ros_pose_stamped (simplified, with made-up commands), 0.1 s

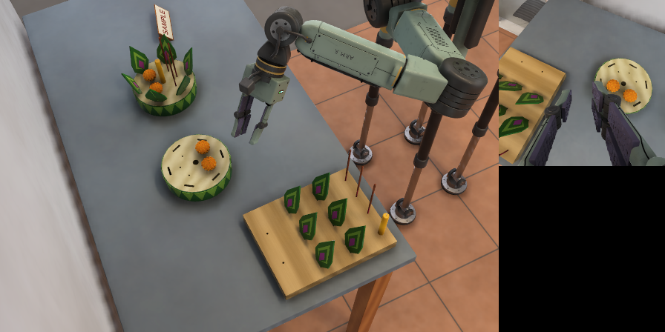R 698 172 940, 50 25 -83, 45 -89 1, 29. Base. Camera 933 844 1913, -17 -51 -84, -90 42 -7
pose: {position: {x: 0.6979, y: 0.1724, z: 0.9398}, orientation: {x: -0.930, y: -0.223, z: -0.284, w: 0.065}}
gripper: {position: 0.0295}
base: {forward: 0.0000, left: 0.0000, turn_left: 0.000}

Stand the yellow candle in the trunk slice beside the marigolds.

pose: {position: {x: 0.6661, y: 0.2168, z: 0.9568}, orientation: {x: -0.936, y: -0.197, z: -0.285, w: 0.061}}
base: {forward: 0.0000, left: 0.0001, turn_left: 0.000}
